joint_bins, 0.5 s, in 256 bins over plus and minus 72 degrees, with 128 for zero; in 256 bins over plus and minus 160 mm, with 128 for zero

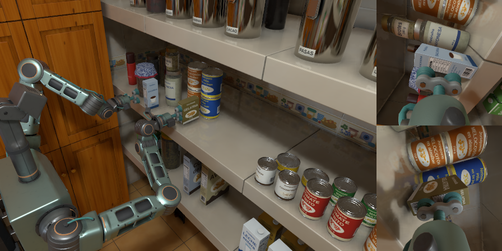R joints 79 8 111 93 -50 78 -70, 693 -8 519, 100 -1 3, -3 0 100, 0. L joints 160 17 36 124 55 45 -76, 603 215 545, 99 13 0, 0 0 -100, 40. Torso joints 532. Camera 23 -866 1164, 54 64 -55, 77 -63 2

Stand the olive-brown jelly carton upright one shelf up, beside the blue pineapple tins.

127 129 125 128 126 127 129 0 128 128 128 128 128 128 128 255 128
